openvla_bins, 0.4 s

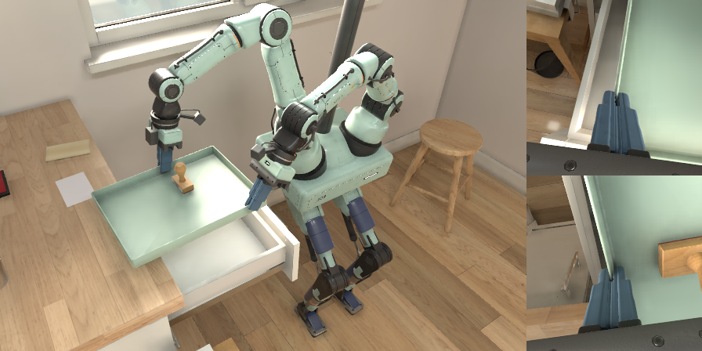R -258 -25 1167, -14 83 55, 57 52 -64, 3. L -24 66 1048, -46 85 26, -57 -51 64, 3. Camera 914, -1 -77 -63

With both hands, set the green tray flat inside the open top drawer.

169 113 149 128 130 131 0 168 114 147 128 130 129 0
